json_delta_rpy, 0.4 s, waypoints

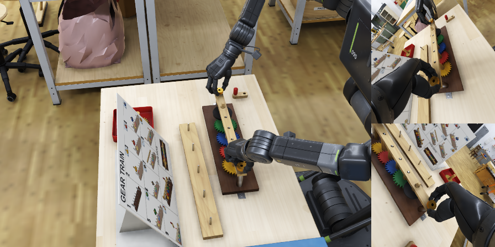R 478 -183 110, -1 0 -100, 88 47 -1, 21, tips 13 29 124, 24 64 125, 6 65 125, -10 43 56, -22 42 51. L 479 187 109, -1 1 -100, -31 95 1, 20, tips 17 -30 124, 24 -64 125, 6 -66 124, -10 -43 56, -22 -42 51. Base. Camera 739 968 1084, -8 -71 -70, -99 13 -2

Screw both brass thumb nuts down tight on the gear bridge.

{"right": {"position": {"x": 1.3, "y": 0.1, "z": 0.1}, "rotation": {"roll": -0.4, "pitch": -0.4, "yaw": -48.6}, "grip": 0.07, "thumb": {"thumb_x": 4.4, "thumb_y": 22.4, "thumb_z": -6.9}, "index": {"index_x": -1.2, "index_y": -7.5, "index_z": -2.1}, "middle": {"middle_x": -0.2, "middle_y": -8.8, "middle_z": -3.1}, "ring": {"ring_x": 0.7, "ring_y": 0.4, "ring_z": -0.1}, "little": {"little_x": 0.4, "little_y": 0.0, "little_z": -0.1}}, "left": {"position": {"x": 1.6, "y": 0.8, "z": -0.1}, "rotation": {"roll": -0.3, "pitch": -0.2, "yaw": -48.3}, "grip": 0.06, "thumb": {"thumb_x": -2.4, "thumb_y": -17.9, "thumb_z": -6.0}, "index": {"index_x": -1.2, "index_y": 7.8, "index_z": -2.2}, "middle": {"middle_x": 0.6, "middle_y": 8.4, "middle_z": -3.1}, "ring": {"ring_x": -0.1, "ring_y": -0.3, "ring_z": -0.4}, "little": {"little_x": 0.4, "little_y": 0.0, "little_z": 0.1}}, "base": {"forward": -0.7, "left": 0.0, "turn_left": 0.0}}
